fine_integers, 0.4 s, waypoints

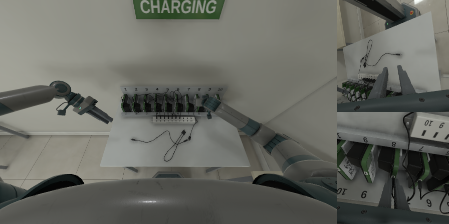R 681 -236 133, 70 0 -72, 0 100 0, 7. L 457 353 219, -15 -55 -82, 0 83 -55, 28. Base. Head 0 56. Camera 126 1 804, 56 0 -83, 0 -100 0
68074,-23633,13320,-9,23709,39,678,45704,35323,21948,-626,-28664,8659,2788,0,0,0,-16,9767

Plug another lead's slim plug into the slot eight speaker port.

68027,-23626,12172,-5,23739,39,4,45697,35318,21931,-625,-28665,8643,2788,0,-4,2,-12,9759
